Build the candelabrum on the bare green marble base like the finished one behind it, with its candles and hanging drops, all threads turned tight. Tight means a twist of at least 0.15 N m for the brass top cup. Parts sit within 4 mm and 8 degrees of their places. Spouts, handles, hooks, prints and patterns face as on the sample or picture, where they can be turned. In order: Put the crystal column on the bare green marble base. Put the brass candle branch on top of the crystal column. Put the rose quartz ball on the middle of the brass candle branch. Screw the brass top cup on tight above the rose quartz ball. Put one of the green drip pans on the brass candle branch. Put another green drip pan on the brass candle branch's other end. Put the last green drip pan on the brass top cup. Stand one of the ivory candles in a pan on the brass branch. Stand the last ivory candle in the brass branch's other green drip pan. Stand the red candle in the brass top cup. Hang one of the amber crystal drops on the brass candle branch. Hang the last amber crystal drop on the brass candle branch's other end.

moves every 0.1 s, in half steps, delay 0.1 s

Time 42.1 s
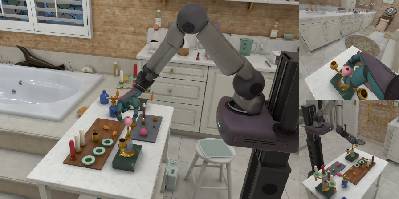C526 R483639489509589456402500481033t515523625i524571625m506570625r490542556l478541551e536530470

R503512505
R503518505
R503518505498500500500
R504516503
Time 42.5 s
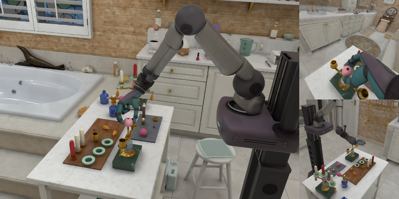C526 R483641489509589455402500480033t515523625i524571625m506570625r490542556l478541551e535531471

R504514501
R502510500
hold
hold
